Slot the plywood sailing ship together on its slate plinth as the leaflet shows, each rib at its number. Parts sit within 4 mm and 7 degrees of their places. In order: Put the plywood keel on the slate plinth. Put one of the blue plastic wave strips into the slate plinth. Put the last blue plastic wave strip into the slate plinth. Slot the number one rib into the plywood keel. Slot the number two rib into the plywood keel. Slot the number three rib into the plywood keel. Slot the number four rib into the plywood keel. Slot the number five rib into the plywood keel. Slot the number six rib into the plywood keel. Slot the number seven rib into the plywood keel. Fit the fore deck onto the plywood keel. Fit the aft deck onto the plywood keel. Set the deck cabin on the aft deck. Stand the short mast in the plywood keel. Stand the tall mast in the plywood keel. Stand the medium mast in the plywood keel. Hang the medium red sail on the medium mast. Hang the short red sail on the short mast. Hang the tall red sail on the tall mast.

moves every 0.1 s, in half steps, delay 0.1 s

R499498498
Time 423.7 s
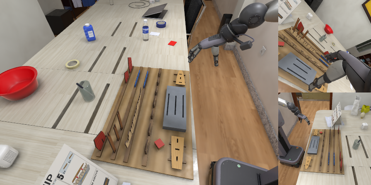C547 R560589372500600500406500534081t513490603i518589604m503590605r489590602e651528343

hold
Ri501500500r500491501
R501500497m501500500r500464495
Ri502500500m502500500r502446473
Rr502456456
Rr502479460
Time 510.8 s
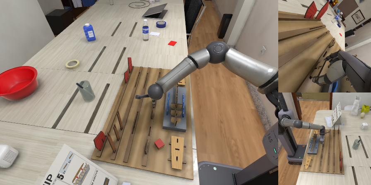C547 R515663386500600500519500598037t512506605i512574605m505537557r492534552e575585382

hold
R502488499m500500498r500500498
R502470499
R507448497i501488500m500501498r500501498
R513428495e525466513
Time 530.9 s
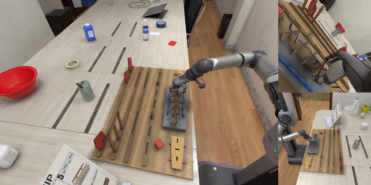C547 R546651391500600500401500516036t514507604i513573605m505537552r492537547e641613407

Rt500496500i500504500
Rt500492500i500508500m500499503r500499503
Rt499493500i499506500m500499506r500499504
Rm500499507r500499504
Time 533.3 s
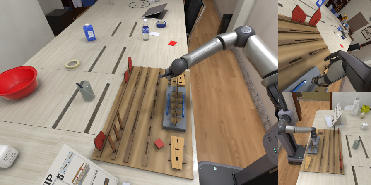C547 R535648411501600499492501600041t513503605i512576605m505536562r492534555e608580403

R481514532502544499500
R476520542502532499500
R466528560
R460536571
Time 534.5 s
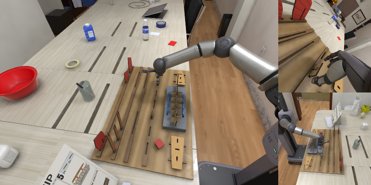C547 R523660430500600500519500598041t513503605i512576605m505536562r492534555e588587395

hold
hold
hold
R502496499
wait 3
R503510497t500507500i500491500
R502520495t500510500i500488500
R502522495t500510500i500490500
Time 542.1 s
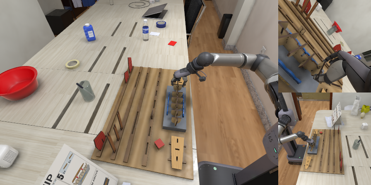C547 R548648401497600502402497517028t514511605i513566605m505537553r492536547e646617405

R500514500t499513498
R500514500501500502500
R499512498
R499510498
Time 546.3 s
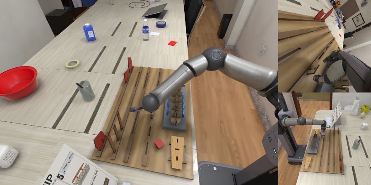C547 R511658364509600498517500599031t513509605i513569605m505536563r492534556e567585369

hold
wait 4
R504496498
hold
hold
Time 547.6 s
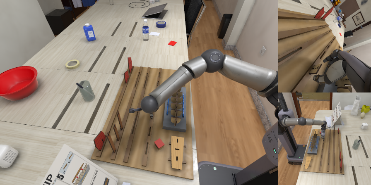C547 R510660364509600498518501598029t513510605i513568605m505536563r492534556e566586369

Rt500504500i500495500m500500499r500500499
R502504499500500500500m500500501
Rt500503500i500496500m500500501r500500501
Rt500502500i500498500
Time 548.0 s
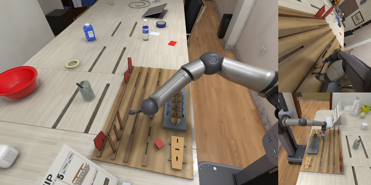C547 R510663364508600499519500598020t513517604i513562605m505536562r492534555e566588369

Rt501506499i501494499m500500498r500500499
Rt500510498i501490498m500500497r500500497
hold
Rt500512498i501488498m500500497r500500498
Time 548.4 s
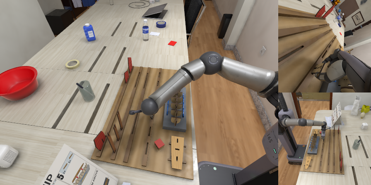C547 R510663364508600498519500598018t513518604i513560605m505536561r492534554e566588369

Rm500500497r500500498
R501488497t501512498r500500498
R501468497t501511498m500500497r500500498
R502440499t501509498i501491498r500500498
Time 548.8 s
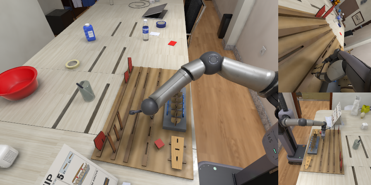C547 R510663364508600498519500598017t512518604i513560606m505536557r492534551e566588369

R506410504t501507499i501493499m500500497r500501498
R518396516t501505499i501495499m500501498e530446526
R531398533t501504499m500501500
R544418549i500496499m500500502r500501501
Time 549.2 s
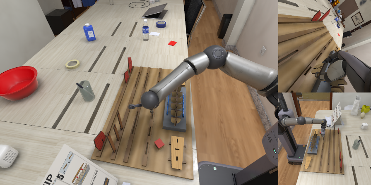C547 R511651365508600499519500598018t513518605i513560606m505537554r492535549e569581371

R553442560500496500500t500506499i500494499r500500501
R554466558500490500500t501511498i501490498m500500501
R546482548500480500500t501512498i502489498m500501499r500501499
R538490540502468499500t501513498i502488497m500500498r500501498e556490552
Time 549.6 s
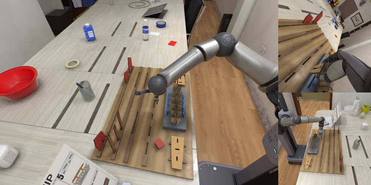C547 R519640374508600499516500599018t513518604i512560605m505537556r492535550e578574380

R536494539501454497500m500500498
R539494542501444497500m500500498r500500498
R543494547500436500500t501511498
R546492548500432500500i501490498
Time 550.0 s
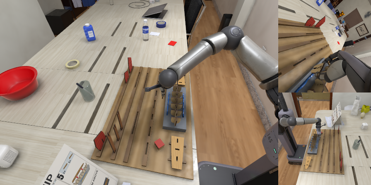C547 R525639381509600501494500600018t513518605i513560605m505537554r492536548e588572389

R546494548500430500500t500510498e612526570
R546494548500430500500i500491498e616544566
R546494548500430500500t500509498
R546494548500428500500i501492498
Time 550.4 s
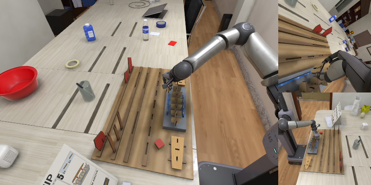C547 R532638390508600504457500590018t513518605i513560605m505537553r492536547e605575400

R546494548500428500500t500508499
R545494546502428499500r500500501
R545496546502428499500t501511498i501489498
R543496547502430499500t501513497i501489498
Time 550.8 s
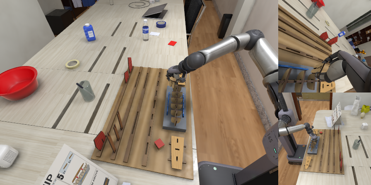C547 R539637399506600506425500566018t512517605i513560605m505537553r492536547e626589408

R540498544502436499500r500501499
R537498541500446500500t501512498
R532500534500456500500t501510498i501489498
R528502530500468500500t501509498i501490498
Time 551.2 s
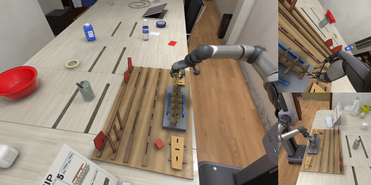C547 R546636406503600508406500535018t513519604i512560605m505537553r491536547e639609408

R523506523502480499500t501508498i501492498
R515508515502488499500t500507499i501493499r500499501
R508506508t500506499m500500501
R503504503t501510498i502490498
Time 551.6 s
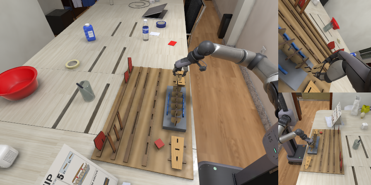C547 R550637411502600509402500520018t513518604i512560605m505537553r492536547e643616406

Rt501511498i502489498
Ri501490498m500500499
Rt501510498
hold
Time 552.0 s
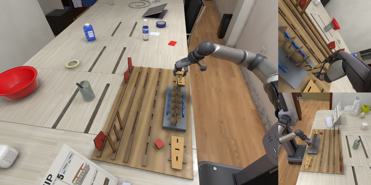C547 R550638411502600509402500519018t513518604i513560606m505537554r492536547e643617406

Rr500501499
Rt500509498i501491498
R497498497
Ri501492498
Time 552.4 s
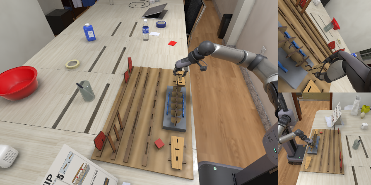C547 R550638411502600509402500519018t513518604i512560605m505537553r491537547e643617406

Ri502491498
Rt501511498i502490498
Rt501512498i501488498
hold
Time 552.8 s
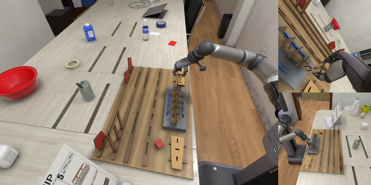C547 R550638411502600509402500519018t513518604i513560605m505537553r491537547e643617406

Ri501488497
R500500500501502502500t501511498i502489497
R498500501502504506500t501508498i502492498
R498502501t501507499i501494499m500500501r500499501
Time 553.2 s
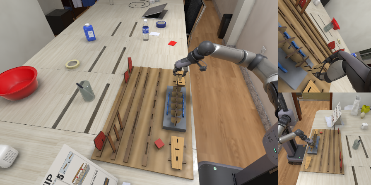C547 R550638411501600509402500520018t513518605i513559605m505537553r491537547e643617406

R498504501t501510498i501491498
R500508500t501512498i501489498
R499512498i501488497
R499514498t501512497m500500499
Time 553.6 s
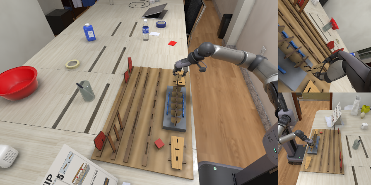C547 R550639412500600510402498521018t513518604i513560605m505537554r492536547e644618405

R499514498
R499514498
R501514497
R499514498
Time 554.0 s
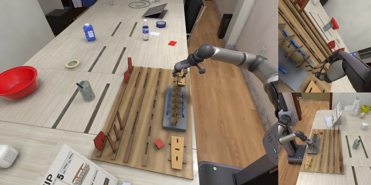C547 R550641412500600510402498521018t513518604i512559605m505537553r492536547e644619405

R499514498
R499512498
R499514498
R499514498
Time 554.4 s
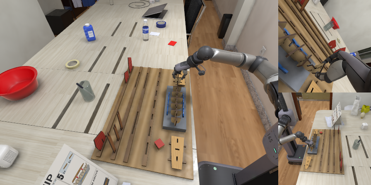C547 R550644412500600510402498521018t513518604i512559605m505537553r492536547e645619405

R499514498
R501514497
R501512497
Rt500512498r500501499
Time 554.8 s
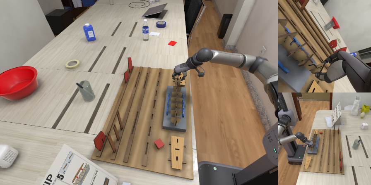C547 R550646412500600510402498521018t513518604i512559605m505537553r492536547e645620404

R499502498
hold
hold
hold
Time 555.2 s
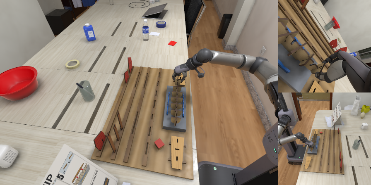C547 R550647412500600510402498521018t513518604i512559605m505537553r491537547e646620404

R499504498500498500500
R499508498
R499512498500496500500
R499514498
R499514498502496499500
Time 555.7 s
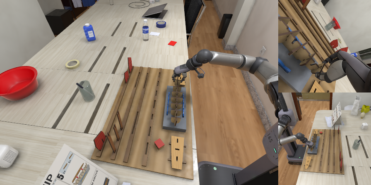C547 R550648412499600510402497520018t513518604i512559605m505537553r491537547e646621404

R499514498
R499512498
R498510501500498500500
hold
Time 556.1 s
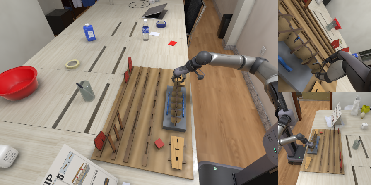C547 R550651412500599510402498518018t513518604i512559605m505537553r491537547e646621404

hold
R499500498
hold
hold
Rt500506499i501494499
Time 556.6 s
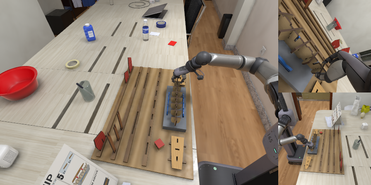C547 R550651412499600510402498518018t513518604i512559605m505537553r491537547e646621404

R499496498t501500500i500499500
Rt500499500i500502500
Rt500497500i500503500
Rt500497500i500504500
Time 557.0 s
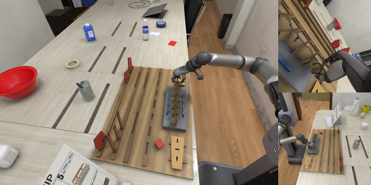C547 R550651412500600510402498518021t513516605i512561605m505537553r491537547e646621404

Rt500493500i500508500m500499502r500499502
Rm500500505r500498505
Rm500500505r500498506
Rm500500505r500498506
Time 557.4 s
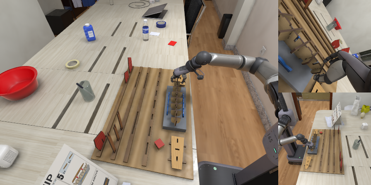C547 R550651412499600510402498518030t513510605i512569605m505537556r492535550e646621404

R503492503m500500505r500499504
R506476510i501500500
R515472531497502499500m500500503
R525478559496504500500r500500501
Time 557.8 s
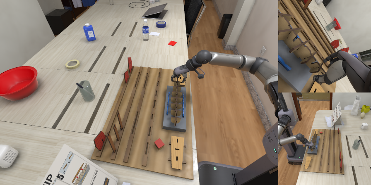C547 R550649413499600510402498518032t513509605i512569605m505537561r492534555e646621404

R537498589493506499500
R548522616491506499500e514524488
R553548621489506500500e512526486
R548574610489506500500e508524488
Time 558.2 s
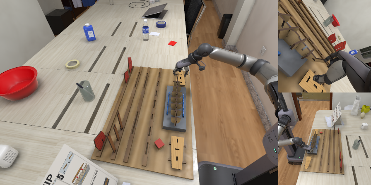C547 R556649428500600505402499521031t513509605i513569605m505537562r492534555e648623403

R536586580491506499500e504520490
R523584549
R512566523
R506540508500502500500
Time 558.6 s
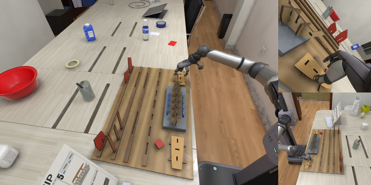C547 R562663440500600500403500523031t513509605i513569605m505537562r492534555e649626401

hold
hold
hold
hold
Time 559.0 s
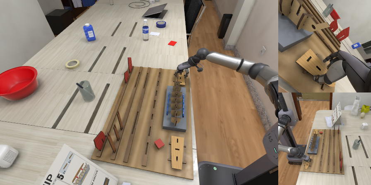C547 R562666441500600500403500524031t513509605i513569605m505537562r492534555e649627401

hold
Rt500498500i500503500m500500503
Rt500492501i502510501m499503519
Rt500486500i505515500m499521536
Rt500484498i505514499m500541537
Rt500488498i505510499m501549524
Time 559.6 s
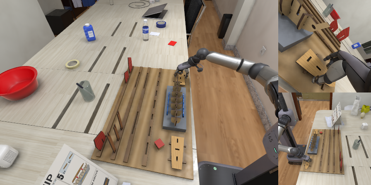C547 R562666441500600500403500524045t513501605i515579606m504539582r492534555e649627401

Ri503506499m501532508
Rm501518500
Rm500507499
Rm500504500
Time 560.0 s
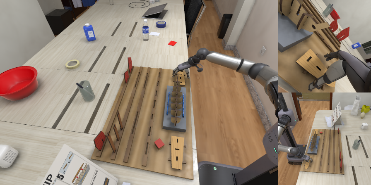C547 R562666441500600500403500524081t513490603i520589604m505586605r492534555e649627401

R499504498t500507501i500493501m500491500
R499516498t500512501i500488501m500488500
R497524499t500514501i500487501m500488500
Rt500512500i500489500m500488500
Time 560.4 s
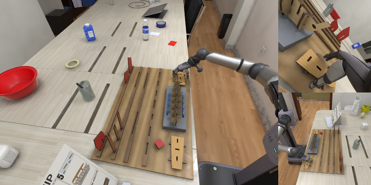C547 R562667441500600500403500524074t513496604i520582606m505582605r492534555e649627401

Rt500511500i500489500m500489500
R499502498t500506500i500498500m500497500
Ri500499500m500498500
Rt500505500i500498500m500498500
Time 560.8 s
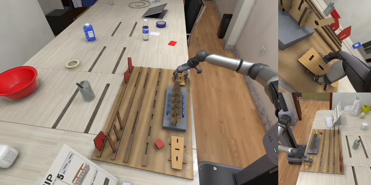C547 R562670441500600500403500524050t513508605i520570606m505570605r492534555e649628401

Rt500512499i500493499m500493499r500500498
Rt501520497i499490499m500490498
Rt501521497i499490499m500490498r500500497
Rt502521496i499489499m500489498
Rr500500498
Rr500500498
R499496498t501518497i500490499m500491498r500500498
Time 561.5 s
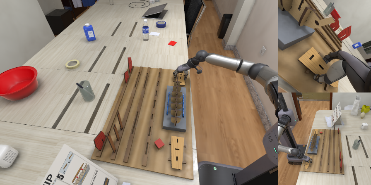C547 R562670441500600500403500524046t513511604i520570605m505569605r492534552e649628401

R499482498t501517498i500491500r500500498
R499460498t501515498i500492499m499492498r500500498
R499430498t501514499i499493500m499493499r500501498e498490505
R499402498t501513498r500501498e493484509
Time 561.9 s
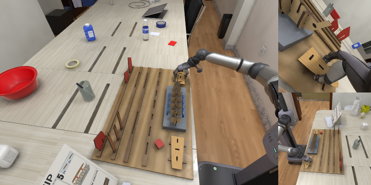C547 R562666441500600500403500524046t513510604i520569605m505568605r492534549e649627401

R499374498t501513499i499494500m500494500e488474514
R499356498t501515498i500493499m500493499r500501499e482460520
R500350496499500498500t501518497i500491499m500491498
R499356492r500501499
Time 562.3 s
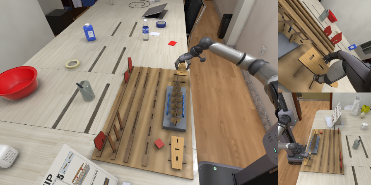C547 R562646441500600500403500524047t513510604i520570605m505569606r492535548e648623403

R493380479m500492498e484446518
R487410464t500516498i499492499
R480448441t500515498
R473482420i499493500m500493499
